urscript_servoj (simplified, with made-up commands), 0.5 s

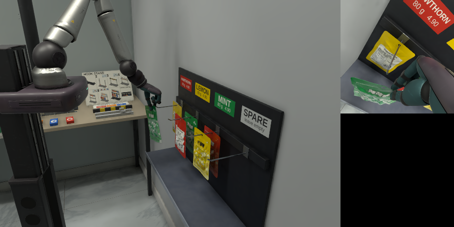R joints -53 43 -27 127 -14 -23 36, 436 194 1116, 0 0 -100, 96 29 0, 0, tips 11 37 126, 17 51 125, 6 44 70, -10 41 62, -22 39 56. Torso joints 977. Camera 438 -948 1522, 7 93 -36, 100 -8 0
servoj([-0.9176, 0.7545, -0.4677, 2.2102, -0.2367, -0.3986, 0.6240])
rq_move(255)
set_thumb([0.011, 0.037, 0.126])
set_index([0.017, 0.051, 0.125])
set_middle([0.006, 0.044, 0.070])
set_ring([-0.010, 0.041, 0.062])
set_little([-0.022, 0.039, 0.056])
set_torso([0.977])

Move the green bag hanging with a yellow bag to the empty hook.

servoj([-0.5478, 0.7053, -0.4613, 2.2857, -0.5915, -0.5492, 0.6195])
set_thumb([0.015, 0.047, 0.124])
set_index([0.017, 0.046, 0.124])
